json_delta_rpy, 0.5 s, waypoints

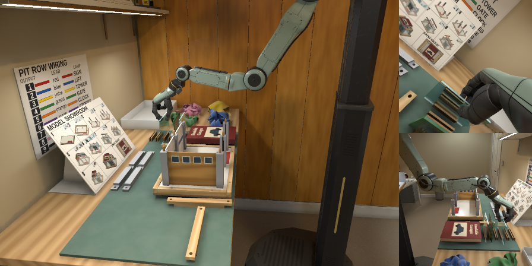R 742 49 127, 3 -12 -99, 97 23 0, 13, tips 20 40 148, 31 72 150, 8 72 150, -13 48 80. Base. Camera 26 1300 581, 36 -86 -36, -93 -37 -3

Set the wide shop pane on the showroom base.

{"arm": {"position": {"x": -0.9, "y": 0.0, "z": -0.1}, "rotation": {"roll": 0.0, "pitch": -0.1, "yaw": 0.0}, "grip": 0.01, "thumb": {"thumb_x": 0.1, "thumb_y": 5.2, "thumb_z": 0.0}, "index": {"index_x": 0.1, "index_y": -6.4, "index_z": 0.1}, "middle": {"middle_x": 0.0, "middle_y": -7.0, "middle_z": 0.1}, "ring": {"ring_x": 0.0, "ring_y": 0.0, "ring_z": 0.1}}, "base": {"forward": 0.1, "left": 0.0, "turn_left": 0.0}}
